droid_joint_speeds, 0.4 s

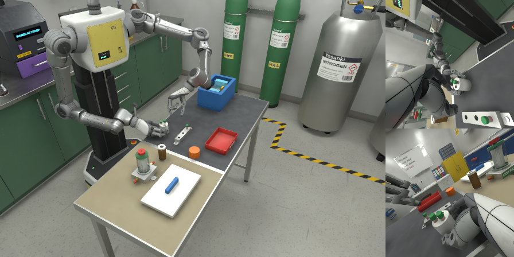R joints -12 7 -19 104 -155 22 -129, 499 5 29, 38 82 -42, 91 -42 0, 41, tips 14 20 134, 26 77 136, 7 77 136, -11 47 60. L joints 61 51 -83 88 -51 52 51, 544 67 120, 29 -40 -87, 80 60 -1, 23, tips 14 -24 134, 17 -78 136, 7 -47 80, -11 -43 71. Torso joints 753. Base. Camera 1392 -816 937, -51 62 -60, 77 64 0

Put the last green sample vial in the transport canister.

[0.00, 0.00, 0.00, 0.00, 0.00, 0.00, 0.00, 0.75, 0.000, 0.000, 0.000, 0.000, 0.000, 0.000, 0.000, 0.000, 0.000, 0.000, 0.000, 0.000, -0.12, 0.11, -0.04, -0.02, -0.08, -0.59, 0.47, 0.78, 0.000, 0.000, 0.000, 0.000, 0.000, 0.000, 0.000, 0.000, 0.000, 0.000, 0.000, 0.000, 0.000, 0.000, 0.000, 0.000]
